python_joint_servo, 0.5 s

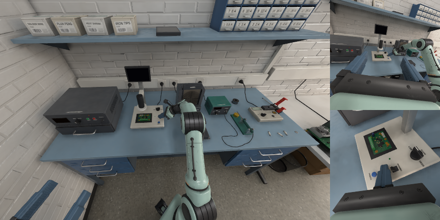R joints 25 25 -28 82 62 62 67, 423 -469 54, 64 38 -67, 51 -86 0, 0. L joints -43 -39 -21 133 55 32 88, 235 68 354, 49 -87 -7, -87 -49 -1, 94. Torso joints 278. Camera 10 -61 703, 47 -53 -70, -75 -66 0
right.servo_j([0.431, 0.435, -0.482, 1.430, 1.080, 1.088, 1.161])
right.gripper.move(0.000)
left.servo_j([-0.756, -0.673, -0.361, 2.326, 0.955, 0.551, 1.534])
left.gripper.move(0.094)
torso.move(0.278)

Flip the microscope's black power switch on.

right.servo_j([0.451, 0.493, -0.482, 1.315, 1.082, 1.123, 1.216])
